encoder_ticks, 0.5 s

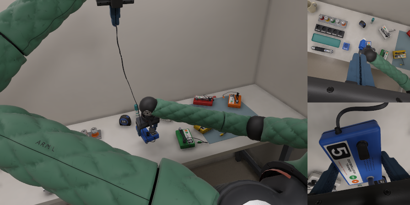R joints 57 -1 -65 82 35 -96 56, 799 268 112, 33 6 -94, -18 98 -1, 79. L joints 124 58 -84 110 94 -103 -128, 692 344 700, 46 8 -88, 5 -100 -6, 1. Torso joints 733. Camera -66 406 845, 82 -18 -54, -26 -96 -8
2692,2033,1306,2984,2441,957,2688,79,3457,2713,1093,3297,3115,876,597,1,733

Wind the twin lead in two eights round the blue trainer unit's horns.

2645,2034,1279,2942,2397,1029,2688,68,3420,2750,1069,3360,3082,922,619,0,732
